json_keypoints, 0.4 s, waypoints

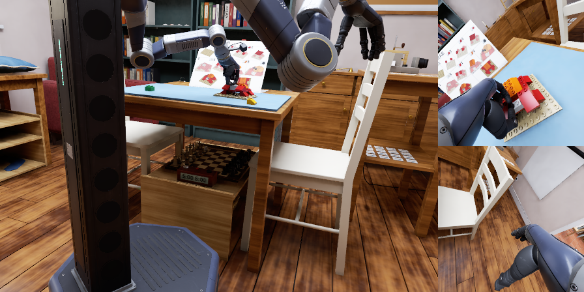R 464 -344 929, 0 0 -100, 97 -26 0, 96, tips 15 -12 123, 21 106 124, 4 106 125, -13 107 122, -28 104 102. L 555 222 777, 8 3 -100, -93 -36 -8, 4, tips 16 -33 106, 18 -59 109, 7 -45 62, -11 -43 56, -22 -42 51. Base. Camera -353 -759 912, 63 72 -30, 76 -64 5
{"right": {"points": [464.5, -344.3, 1048.9, 408.3, -328.8, 929.0, 520.3, -358.8, 928.7], "thumb": [15.0, -12.0, 123.1], "index": [21.1, 105.7, 124.2], "middle": [4.0, 106.3, 125.3], "ring": [-12.5, 106.7, 121.6], "little": [-28.1, 104.4, 102.2]}, "left": {"points": [545.9, 218.3, 896.9, 544.5, 217.5, 776.4, 566.5, 226.0, 778.4], "thumb": [16.0, -33.2, 106.2], "index": [18.1, -58.9, 108.8], "middle": [6.7, -44.9, 62.4], "ring": [-10.5, -42.6, 55.8], "little": [-22.1, -42.1, 50.9]}, "base": [0.0, 0.0, 0.000]}

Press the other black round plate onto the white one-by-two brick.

{"right": {"points": [463.9, -343.9, 1049.6, 407.8, -328.5, 929.7, 519.9, -358.5, 929.5]}, "left": {"points": [545.8, 218.6, 917.2, 539.7, 216.1, 796.2, 570.5, 228.1, 799.0], "thumb": [15.8, -25.4, 106.3], "index": [17.1, -67.3, 107.7], "middle": [6.7, -43.9, 65.4], "ring": [-10.5, -41.6, 57.8], "little": [-22.1, -41.1, 51.9]}, "base": [-0.1, 0.0, 0.000]}
